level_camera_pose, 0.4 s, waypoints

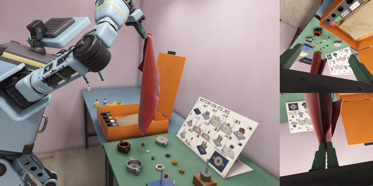R 21 -2 942, 57 75 35, -52 0 85, 5. L -274 285 1234, 47 79 -40, 65 0 76, 108. Base. Camera 642, 1 28 96, 100 -5 0
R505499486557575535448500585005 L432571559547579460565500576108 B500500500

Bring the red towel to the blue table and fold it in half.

R505499486557574535448500585000 B500561500
